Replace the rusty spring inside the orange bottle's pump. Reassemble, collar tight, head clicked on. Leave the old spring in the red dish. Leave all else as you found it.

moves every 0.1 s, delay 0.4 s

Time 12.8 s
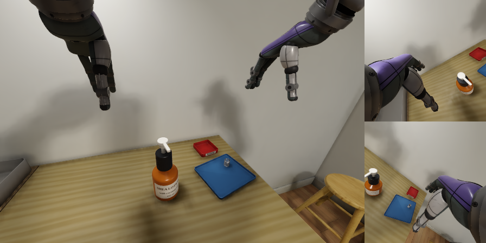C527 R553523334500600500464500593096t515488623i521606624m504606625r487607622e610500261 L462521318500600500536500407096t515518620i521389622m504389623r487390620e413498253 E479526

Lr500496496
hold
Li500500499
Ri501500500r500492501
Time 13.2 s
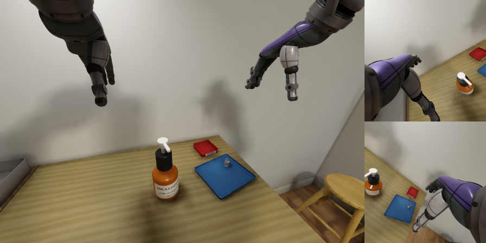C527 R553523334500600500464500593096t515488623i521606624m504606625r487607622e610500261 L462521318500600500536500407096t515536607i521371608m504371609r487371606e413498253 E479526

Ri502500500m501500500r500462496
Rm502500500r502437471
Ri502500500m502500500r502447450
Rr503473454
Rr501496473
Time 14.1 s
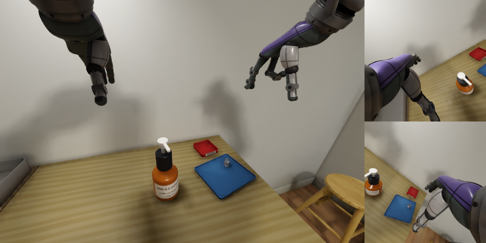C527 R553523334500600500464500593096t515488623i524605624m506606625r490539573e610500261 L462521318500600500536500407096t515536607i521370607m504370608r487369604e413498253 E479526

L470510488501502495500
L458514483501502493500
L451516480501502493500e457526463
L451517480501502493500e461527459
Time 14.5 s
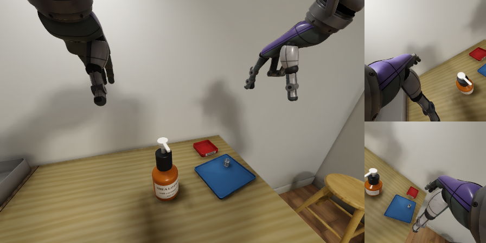C527 R553523334500600500464500593096t515488623i524605624m506606625r490540567e610500261 L460522317501600500535500406096t515536606i521370607m504370608r487369604e410500251 E479526

L451517480501502492500e465529456
L451517480501503492500e471529455
L451516480501503493500e478527457
L451517481501502493500e483526458
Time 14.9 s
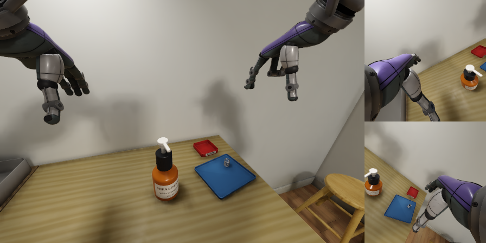C527 R553523334500600500464500593096t515488623i524605624m506606625r490540566e610500261 L443528310510599502532498405096t515536606i521370607m504370608r487369604e392511236 E479526

L458514483501502493500e489519463
L468511487500501495500
L481507493500501497500
L493503497
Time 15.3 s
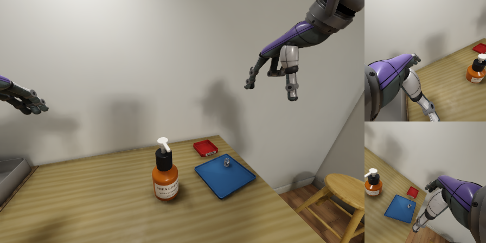C527 R553522334500600500464500593096t515488623i524605624m506606625r490540566e610500261 L422535302522598503528497404096t515536606i521370607m504370608r487369604e382523217 E479526

hold
hold
hold
E503509
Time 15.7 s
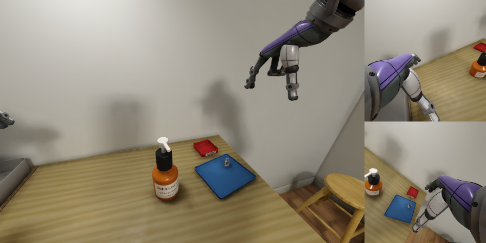C527 R553522334500600500464500593096t515488623i524605624m506606625r490540566e610500261 L410539297529596503526495404096t515536606i521370607m504370608r487369604e380527209 E479526

E509532
E517560
E523578
E522576
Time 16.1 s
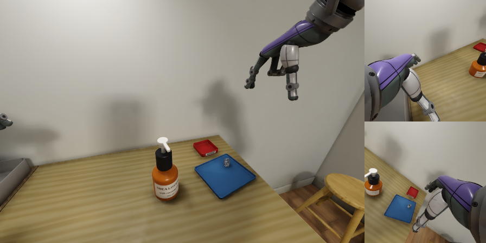C528 R553522334500600500465500594096t515488623i524605624m506606625r490540566e610500260 L410539297528596503526495403096t515536606i521370607m504370608r487369604e380527209 E479527

E515552
hold
hold
hold
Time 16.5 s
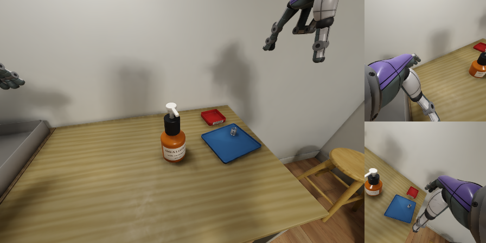C544 R562515331500600500472500596096t515488623i524605624m506606625r490540566e613493253 L416532306529596501518495402096t515536606i521370607m504370608r487369604e379520220 E484543

hold
hold
hold
R494502501500496500500t500503501i500494501m500497500 L506505505500501497500t500497503i500503503m500503503r500503502
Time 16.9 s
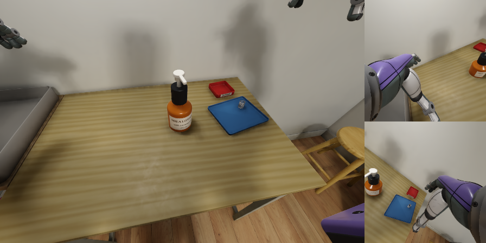C549 R564513330500600500475500597096t515488623i524605624m506606625r490540566e613491251 L418530309529596500515495401096t515536606i521370607m504370608r487369604e378518224 E485548

R487503502500492500500t500508501i500489501m500492500 L514512511500502493500t500497502i500502502m500501501r500503503
R480505503500488500500t500512501i500486501m500488500 L522520518501503488500t500489507i500507504m500504501r500503503
R476507503500484500500t500512500i500488500m500488500 L528525522501504485500t500499500i500501500m500501500
R473507503500483500500t500511500i500489500m500488500 L531527524501505483500t500493505i500505503m500504502
R471507504500482501500t500511500i500496500m500489500 L533529525501505482500t500504498i500498500m500500501
R471507504500482501500t500507500i500496500m500495500 L533529525501505483500t500497502i500501501m500501501
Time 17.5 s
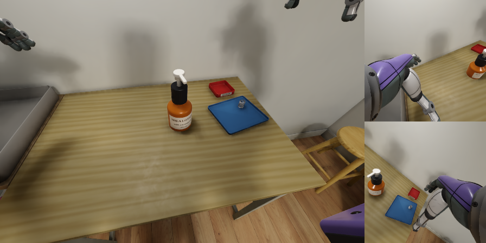C549 R560514331500600500467500594090t515493624i524596626m506601625r490540566e612490253 L423534312535594499513495401096t515534609i521373609m504371610r487372607e379520227 E485548

R471508504500481501500t500501500i500500499m501500500 L533530525502505483500t500504497i500498499m500499500e506519519
R472508504500482500500t500509500i499494500m500496500r500500499 L533529525502505483500e508521520
R472508504500482500500t500501500i500499500m500498500r500500499 L534530525501505482500e512527525
R472507504500482501500t500508499i500496500m500496499 L533530525501505482500i500499500e515530526
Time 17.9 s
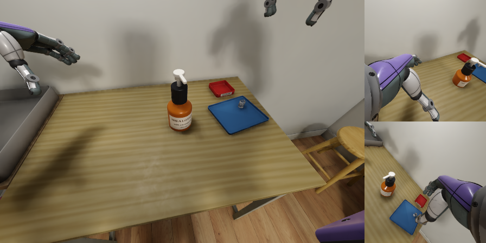C549 R548517332500600500444500583063t515508624i524585626m506586625r490540566e609489260 L437545322557582497504493400096t515530612i521375611m504374611r487373608e380528235 E485548

R471507504500481501500t500497500i500502500m500500499r500500501 L533530525502505482500t500501500e518532526
R472507503500482501500m500501500r500500501 L533530524501505484500e522536524
R472508503500482501500 L535532522501504485500e527540524
R471508504500482500500m500500501 L534534515501503488500e526536519
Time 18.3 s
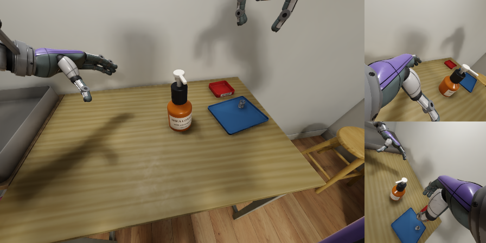C549 R536521334501600500423501564055t515513624i523582625m506583625r490540565e603487268 L453558333576564492494495400096t515532610i521374610m504374611r487373608e386539246 E485548

R471508504500482500500 L531533508501502492500
R472507503500482500500 L523526503
R472507503500482501500e480510526 L515518499
R472507504500482501500e480517529 L507509499
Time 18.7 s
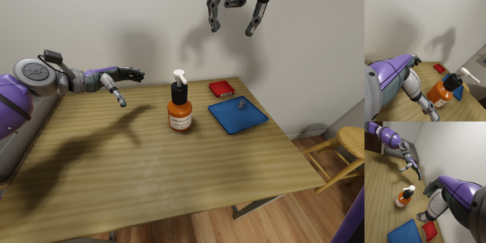C549 R523524336500600500408500540058t515511624i523583625m506584625r490540566e596486277 L468570342588545487486499401096t515533610i521374610m504374611r487373608e396555256 E485548

R472508504500482500500e478519528
R473507503500483500500e475516525
R474507503500484500500e474514522
R480505503500487500500e478510516
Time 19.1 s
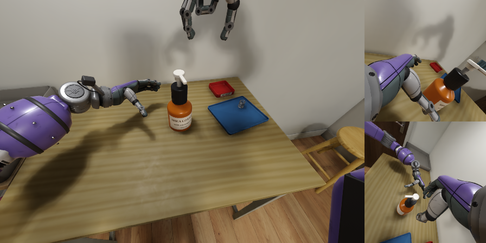C549 R511527338500600500401500513057t515510624i523583625m506583626r490540566e586490289 L477580343590541486484500401096t515533610i521374610m504374611r487373608e401561258 E485548

R487504502500492501500e486507510
R494502500500496501500e494505505
hold
hold
